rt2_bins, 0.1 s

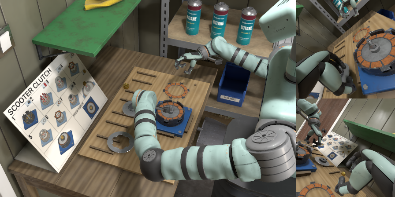R 431 -352 114, 36 54 -76, 72 36 59, 18, tips 13 18 90, 14 61 92, 5 36 63. L 487 -104 80, 1 -10 -99, -38 92 -10, 14, tips 15 -21 90, 14 -58 92, 5 -37 63. Base. Camera 155 795 1043, 26 -69 -68, -94 -35 0

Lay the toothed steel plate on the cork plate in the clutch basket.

0 128 128 128 128 128 128 197 128 128 128 128 128 128 128 128 128 130 134 125 130 126 114 211 128 128 128 128 128 128 128 128 128 128 128 128
